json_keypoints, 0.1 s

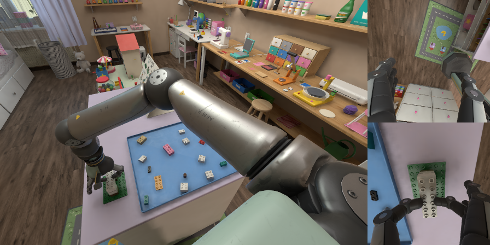R 536 68 65, 1 1 -100, 15 99 1, 18, tips 0 -19 128, 23 78 145, 0 16 129, -23 78 145. L 420 557 332, 0 0 -100, 0 -100 0, 126, tips 0 76 145, 23 -74 147, 0 -74 147, -23 -74 147. Base. Head -32 43. Camera 123 -41 673, 62 -38 -69, -52 -85 0
{"right": {"points": [534.6, 67.1, 185.3, 532.6, 49.5, 65.1, 538.4, 86.7, 65.5], "thumb": [0.0, -19.2, 127.6], "index": [23.0, 77.8, 145.3], "middle": [0.0, 16.2, 129.3], "ring": [-23.0, 77.9, 144.8]}, "left": {"points": [420.1, 557.1, 451.5, 419.9, 483.9, 331.6, 419.9, 630.0, 331.4], "thumb": [0.0, 75.7, 144.9], "index": [23.0, -74.1, 146.5], "middle": [0.0, -74.1, 146.5], "ring": [-23.0, -74.1, 146.5]}, "base": [0.0, 0.0, 0.000], "head": [-0.550, 0.759]}

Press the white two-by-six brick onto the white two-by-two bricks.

{"right": {"points": [533.4, 66.3, 170.9, 532.1, 55.6, 50.8, 535.6, 78.4, 50.9], "thumb": [0.0, -12.0, 125.2], "index": [23.0, 77.7, 145.4], "middle": [0.0, 5.6, 124.9], "ring": [-23.0, 78.4, 144.6]}, "left": {"points": [421.2, 557.3, 451.0, 421.1, 484.2, 331.1, 421.1, 630.3, 330.9]}}
